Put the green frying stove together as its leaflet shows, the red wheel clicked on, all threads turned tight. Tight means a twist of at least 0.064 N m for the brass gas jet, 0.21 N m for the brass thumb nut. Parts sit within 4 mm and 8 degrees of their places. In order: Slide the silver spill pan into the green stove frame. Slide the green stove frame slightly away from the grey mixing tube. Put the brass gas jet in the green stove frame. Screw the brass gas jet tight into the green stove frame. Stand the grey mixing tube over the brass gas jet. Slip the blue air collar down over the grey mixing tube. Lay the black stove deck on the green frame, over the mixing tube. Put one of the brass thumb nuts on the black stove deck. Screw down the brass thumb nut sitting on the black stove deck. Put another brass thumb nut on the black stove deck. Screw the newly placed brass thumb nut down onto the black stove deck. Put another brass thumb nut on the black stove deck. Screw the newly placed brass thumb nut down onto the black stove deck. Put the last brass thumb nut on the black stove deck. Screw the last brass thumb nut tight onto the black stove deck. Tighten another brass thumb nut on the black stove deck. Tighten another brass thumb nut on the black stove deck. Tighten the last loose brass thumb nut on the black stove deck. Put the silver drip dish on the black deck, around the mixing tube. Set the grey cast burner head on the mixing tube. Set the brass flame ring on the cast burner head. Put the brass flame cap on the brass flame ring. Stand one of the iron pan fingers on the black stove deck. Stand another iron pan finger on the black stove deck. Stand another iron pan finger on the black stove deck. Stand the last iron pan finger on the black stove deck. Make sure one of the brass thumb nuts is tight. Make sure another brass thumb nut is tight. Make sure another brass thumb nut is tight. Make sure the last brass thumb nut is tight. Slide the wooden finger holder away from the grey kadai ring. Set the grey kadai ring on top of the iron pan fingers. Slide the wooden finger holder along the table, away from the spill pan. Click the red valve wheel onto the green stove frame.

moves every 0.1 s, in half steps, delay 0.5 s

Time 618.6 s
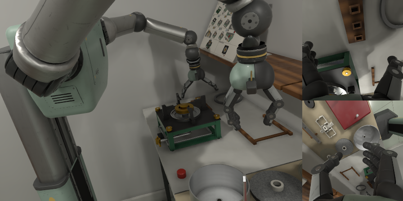C523 R551577377500600500404500527051t500465645i523533646m500534647r477533647e498481328 L548634563507600501600493498126t500595632i523407634m500407634r477407634e478526569

L510520527489418493500e512518493
L509520521487418491500e510518495
L509522515487418491500e504518494
L507524512487420491500
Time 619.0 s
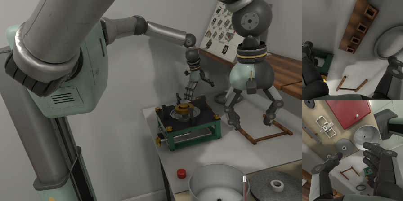C523 R551577377500600500404500527051t500465645i523533646m500534647r477533647e498481328 L552639576512599501576490564126t500595632i523407634m500407634r477407634e478532569

L504526506487426493500
L502528502490444495500
L500526500494464496500
hold
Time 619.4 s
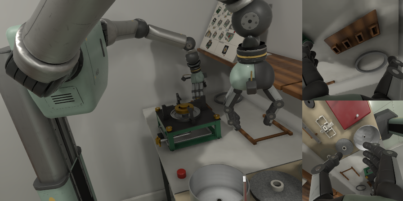C523 R551577376500600500404500527051t500465645i523533646m500534647r477533647e498481328 L555644582517599502524494597126t500595632i523407634m500407634r477407634e479535568

L498500498
L498496498500500498500
hold
L496498498500500500500
